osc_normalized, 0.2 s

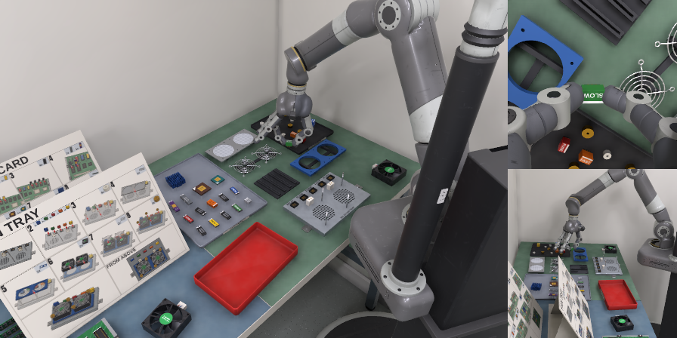R 570 180 103, -4 10 -99, 45 89 7, 15, tips 0 -20 175, 30 106 172, 0 19 177, -30 106 172. Base. Camera -482 576 885, 75 -19 -63, -27 -96 -3

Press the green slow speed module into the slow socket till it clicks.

[-0.288, 0.032, 0.020, 0.004, 0.001, 0.359, 1.00, 0.000, 0.000, 0.000, 0.000, 0.000, 0.000, 0.000, 0.000, 0.000, 0.000, 0.000, 0.000, 0.000, 0.000, 0.000]
